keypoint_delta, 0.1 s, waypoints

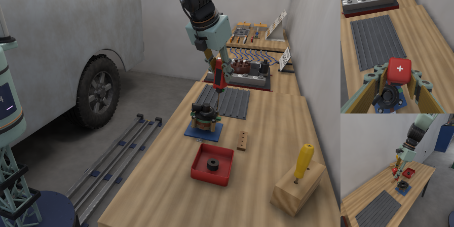R 205 325 901, 38 85 36, 69 -1 -72, 41. Base. Camera 568, 1 49 87, 100 -2 0

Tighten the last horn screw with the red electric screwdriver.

R499507500507500492493500505 B500501500
